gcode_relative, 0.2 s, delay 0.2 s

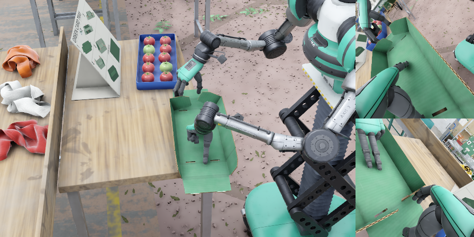R 480 -180 46, -2 -2 -100, 92 38 -3, 65, tips 15 7 125, 23 87 125, 6 87 125, -10 40 66, -21 39 60. L 487 96 3, 8 14 -99, 3 99 14, 96, tips 13 14 122, 27 -141 100, 4 -155 100, -10 -37 59, -21 -37 54. Base. Camera 729 1179 1003, -11 -78 -61, -99 16 -2

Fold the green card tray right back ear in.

T1 G91 G1 X14.7 Y16.7 Z-6.4 A0.8 B-0.9 C-0.1 S64.7
T2 G91 G1 X0.0 Y0.0 Z0.0 A0.0 B0.0 C0.0 S95.9
